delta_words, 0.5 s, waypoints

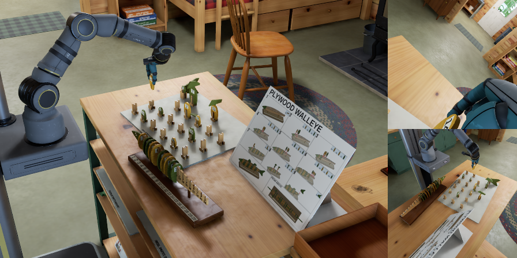R -165 906 1797, -6 100 -3, -44 0 90, 20, tips 13 17 104, 12 61 105, 5 37 53. Base. Camera 1059, 0 53 85, 100 0 0

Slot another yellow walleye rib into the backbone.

R right 51 up 17 near 201 tipaway 1 cw 31 close 15t501520495i503481495m500500500 B500500500
